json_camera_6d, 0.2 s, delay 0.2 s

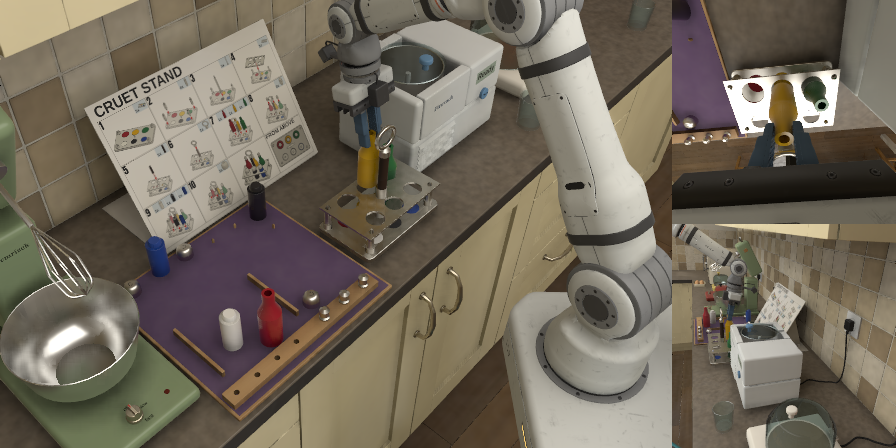R 62 -158 1330, 14 79 59, 68 -52 52, 20. Base. Camera 1011, 1 -71 -70
{"arm": {"position": [0.062, -0.158, 1.330], "rotation": [-0.721, -0.326, 0.612, 0.678, -0.515, 0.525], "gripper": 0.020}, "base": [0.000, 0.000, 0.000]}

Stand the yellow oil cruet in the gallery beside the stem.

{"arm": {"position": [0.062, -0.146, 1.341], "rotation": [-0.721, -0.326, 0.611, 0.678, -0.514, 0.525], "gripper": 0.014}, "base": [0.000, 0.000, 0.000]}
